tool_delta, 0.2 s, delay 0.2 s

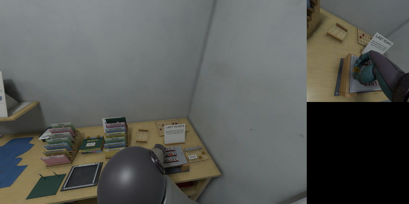R 22 679 385, -3 100 1, 24 0 97, 16, tips 15 31 123, 24 61 125, 6 63 124, -10 42 56, -22 42 51. Base. Camera 785, 0 54 84, 100 0 0

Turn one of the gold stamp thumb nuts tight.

R502499499499501612484t503519494i498491497m500492497r500500500l500500500
